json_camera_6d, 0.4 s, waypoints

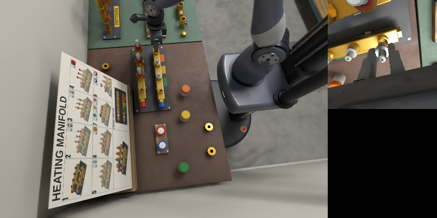R -37 -295 817, -2 32 95, -11 -94 31, 22. Base. Camera 801, 3 -31 -95
{"arm": {"position": [-0.037, -0.295, 0.817], "rotation": [-0.993, 0.101, -0.058, -0.115, -0.943, 0.312], "gripper": 0.022}, "base": [0.000, 0.000, 0.000]}

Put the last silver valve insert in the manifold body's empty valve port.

{"arm": {"position": [-0.037, -0.288, 0.839], "rotation": [-0.993, 0.100, -0.061, -0.114, -0.944, 0.311], "gripper": 0.017}, "base": [0.000, 0.000, 0.000]}
